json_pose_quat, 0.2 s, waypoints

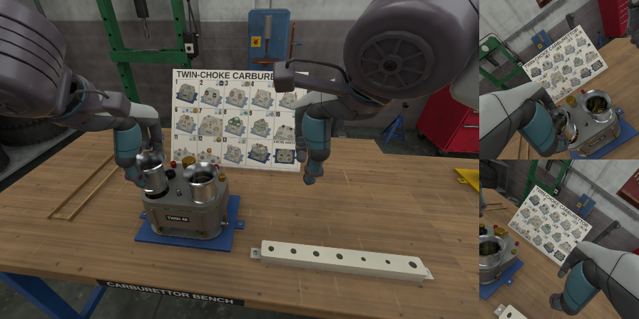R 717 -210 1043, 1 0 -100, 99 15 1, 23, tips 22 28 153, 23 89 155, 8 54 93. L 689 84 1022, 3 1 -100, -100 0 -3, 26, tips 21 -26 153, 22 -88 154, 9 -55 79. Camera 385 -147 1284, 80 14 -59, 16 -99 -1
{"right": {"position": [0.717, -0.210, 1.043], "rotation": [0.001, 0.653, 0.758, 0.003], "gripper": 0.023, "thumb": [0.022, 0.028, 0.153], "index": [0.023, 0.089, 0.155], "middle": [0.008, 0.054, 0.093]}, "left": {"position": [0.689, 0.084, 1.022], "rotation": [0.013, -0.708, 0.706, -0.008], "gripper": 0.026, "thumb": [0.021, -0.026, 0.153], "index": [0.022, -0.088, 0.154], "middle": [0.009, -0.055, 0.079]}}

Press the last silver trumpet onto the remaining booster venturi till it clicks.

{"right": {"index": [0.022, 0.088, 0.155], "middle": [0.008, 0.055, 0.093]}, "left": {"position": [0.689, 0.084, 1.021], "gripper": 0.010, "thumb": [0.024, -0.059, 0.144], "index": [0.027, -0.055, 0.144]}}
